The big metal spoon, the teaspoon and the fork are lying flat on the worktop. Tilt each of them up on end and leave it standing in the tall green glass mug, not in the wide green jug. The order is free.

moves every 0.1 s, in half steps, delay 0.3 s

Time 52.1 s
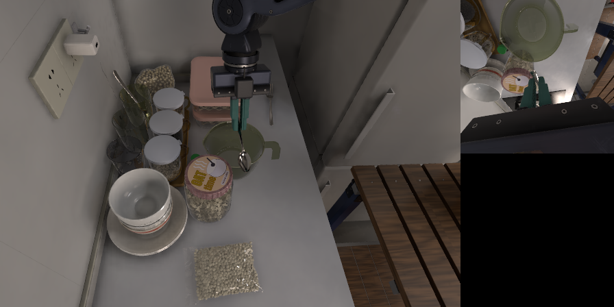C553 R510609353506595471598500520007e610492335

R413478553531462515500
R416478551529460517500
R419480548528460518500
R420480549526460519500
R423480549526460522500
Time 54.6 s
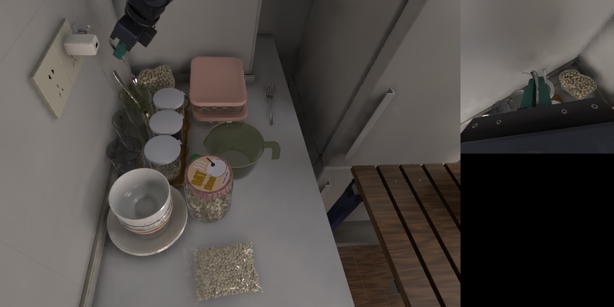C553 R436603402443581514523500597007e586521359

R500536500
R500564500
R500582500
R500598500e477534505
R501604501e474538505
R501606501e476540506
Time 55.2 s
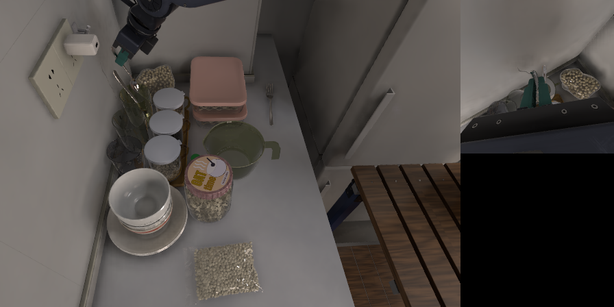C553 R436609402443581514523500597007e585523360

R500600500e476542509
R500588500e478538509
R500574500e481534506
R500550500e487524504
R500534500e491516503
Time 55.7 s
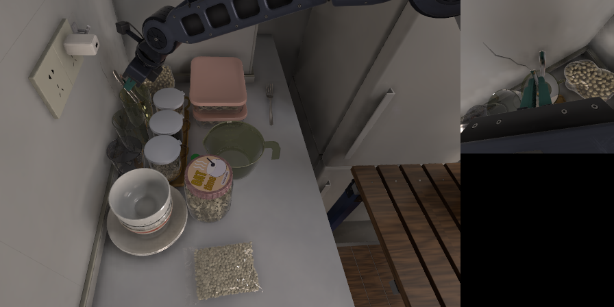C553 R436630402443581514523500597007e580530361

Re496508501
hold
hold
R500502500
hold
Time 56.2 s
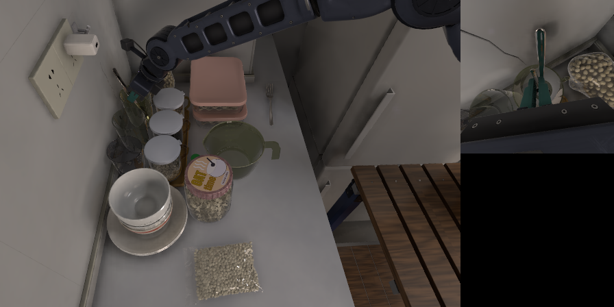C553 R436639402443581514523500597007e577535362

hold
R500502500500500500514
hold
hold
hold
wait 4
